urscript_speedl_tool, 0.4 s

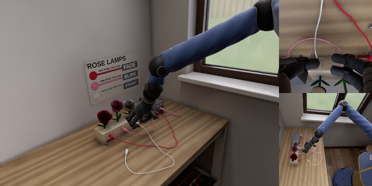R -30 504 841, -29 87 39, -82 -1 -58, 23, tips 0 -24 159, 15 22 160, -15 22 160. Base. Camera 583, -2 37 93, 100 6 0

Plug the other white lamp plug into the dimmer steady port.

speedl(in_tool([0.099, 0.164, -0.085, -0.14, -0.45, 0.87]), a=5)
rq_move(216)
set_thumb([0.000, 0.000, 0.000])
set_index([0.000, 0.000, 0.000])
set_middle([0.000, 0.000, 0.000])
set_base([0.000, 0.000, 0.002])
